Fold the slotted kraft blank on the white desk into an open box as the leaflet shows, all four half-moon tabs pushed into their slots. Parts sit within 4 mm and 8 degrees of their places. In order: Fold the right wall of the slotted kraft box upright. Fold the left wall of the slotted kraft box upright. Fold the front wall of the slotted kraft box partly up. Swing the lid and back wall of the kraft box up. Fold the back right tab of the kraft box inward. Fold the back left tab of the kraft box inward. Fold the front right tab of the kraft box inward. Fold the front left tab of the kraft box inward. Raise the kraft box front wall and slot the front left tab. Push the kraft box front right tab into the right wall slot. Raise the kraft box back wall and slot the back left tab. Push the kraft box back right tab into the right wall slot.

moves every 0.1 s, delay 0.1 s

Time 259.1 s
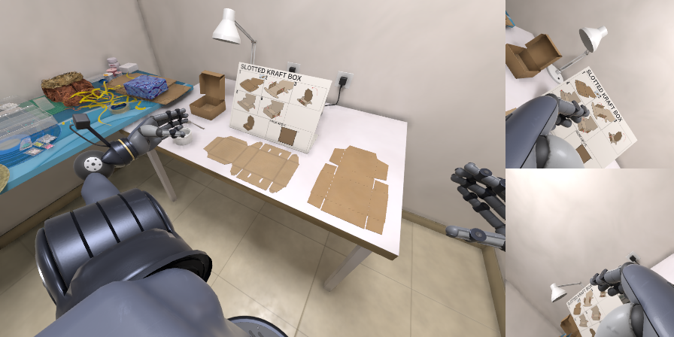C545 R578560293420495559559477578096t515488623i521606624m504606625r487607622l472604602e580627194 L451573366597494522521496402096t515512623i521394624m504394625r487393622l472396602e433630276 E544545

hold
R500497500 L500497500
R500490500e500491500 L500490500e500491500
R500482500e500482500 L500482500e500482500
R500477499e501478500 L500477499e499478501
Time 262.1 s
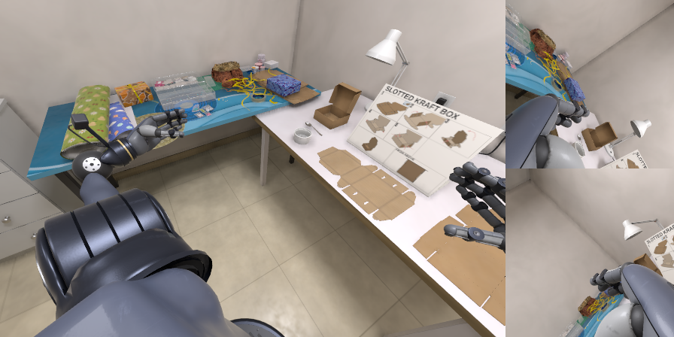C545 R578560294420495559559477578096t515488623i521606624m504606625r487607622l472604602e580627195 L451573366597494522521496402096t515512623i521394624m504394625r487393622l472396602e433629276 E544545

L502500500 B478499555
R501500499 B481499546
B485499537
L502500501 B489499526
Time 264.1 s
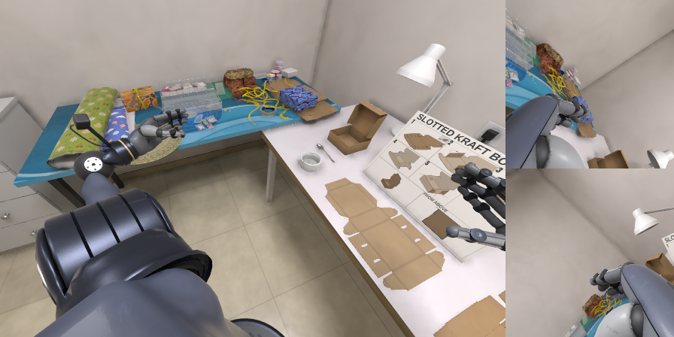C545 R578560293420495559559478578096t515488623i521606624m504606625r487607622l472604602e580627194 L451573366597494522521495402096t515512623i521394624m504394625r487393622l472396602e432630275 E544545

B545499488
B537500490
B527500493
B517500495
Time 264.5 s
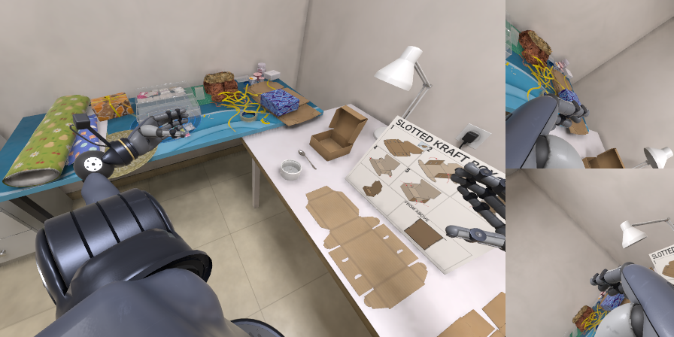C545 R578560293420495559559478578096t515488623i521606624m504606625r487607622l472604602e579627194 L451573366597494522521495402096t515512623i521394624m504394625r487393622l472396602e432629275 E544545

hold
hold
hold
hold
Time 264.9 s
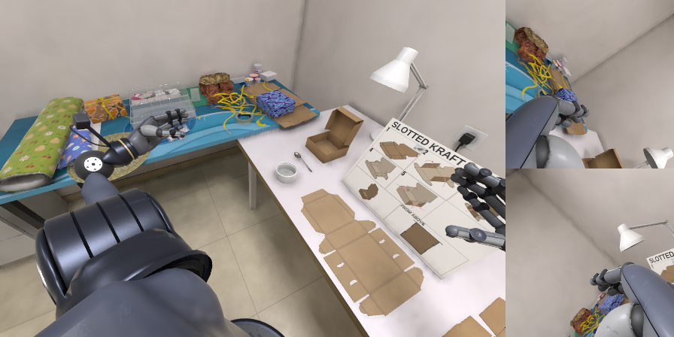C545 R578560293420495559559477578096t515488623i521606624m504606625r487607622l472604602e580627194 L452573366597494522521496402096t515512623i521394624m504394625r487393622l472396602e433630276 E544545

hold
hold
hold
hold
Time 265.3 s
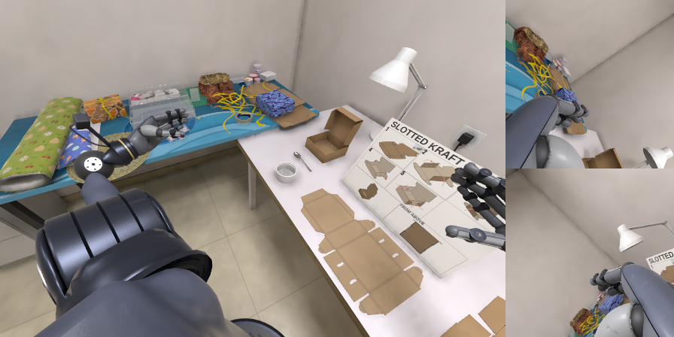C545 R578560293420494559559477578096t515488623i521606624m504606625r487607622l472604602e580627194 L451573366597494522521496402096t515512623i521394624m504394625r487393622l472396602e432629276 E544545

hold
hold
Lm500501500
Li498500500m500515500r500508501l500501501
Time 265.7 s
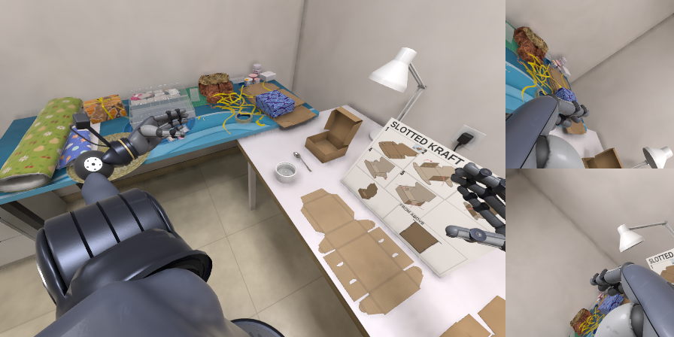C545 R578560293420495559559477578096t515488623i521606624m504606625r487607622l472604602e580627194 L451573366597494522521496402096t515512623i521394624m504394625r487393622l472396602e432630276 E544545

Li496500500m500547485r500538496l502520507
Li495500500m501554465r502562471l505552498
Lm502540454r502552451l507562471
Li498500500m502516466r503524452l505539452
